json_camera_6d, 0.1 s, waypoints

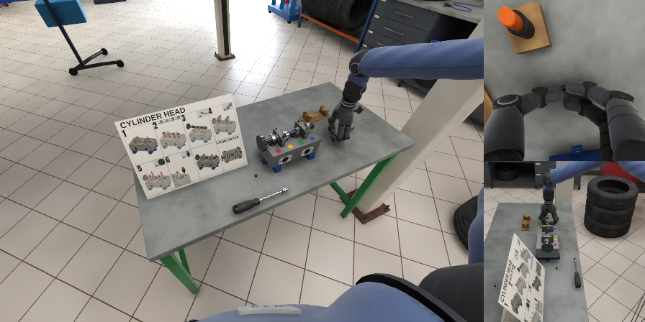R 442 -119 1036, 1 65 76, 14 75 -65, 1, tips 0 -14 158, 15 11 161, -15 8 159. Base. Head -12 49. Camera 1537, 0 -65 -76
{"arm": {"position": [0.442, -0.119, 1.036], "rotation": [0.990, -0.110, 0.087, 0.140, 0.751, -0.646], "gripper": 0.001, "thumb": [0.000, -0.014, 0.158], "index": [0.015, 0.011, 0.161], "middle": [-0.015, 0.008, 0.159]}, "base": [0.000, 0.000, 0.000], "head": [-0.209, 0.855]}

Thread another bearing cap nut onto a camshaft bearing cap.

{"arm": {"position": [0.423, -0.136, 1.000], "rotation": [0.972, -0.182, 0.151, 0.236, 0.736, -0.634], "gripper": 0.000, "thumb": [0.000, -0.009, 0.155], "index": [0.015, 0.007, 0.158], "middle": [-0.015, 0.008, 0.158]}, "base": [0.000, 0.000, -0.001], "head": [-0.201, 0.855]}
